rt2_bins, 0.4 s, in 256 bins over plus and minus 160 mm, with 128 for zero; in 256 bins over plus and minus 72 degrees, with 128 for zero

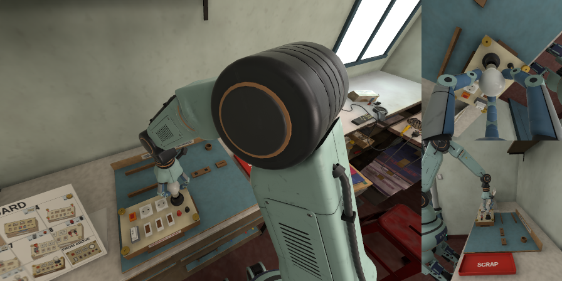R 401 193 174, 0 0 -100, -99 -14 0, 41, tips 0 -28 146, 25 14 146, -25 15 146. Base. Camera 50 180 732, 67 -26 -70, -36 -93 0

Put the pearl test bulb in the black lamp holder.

0 130 127 121 128 128 128 208 128 128 128 128 128 128 128 128 128 128 128 128
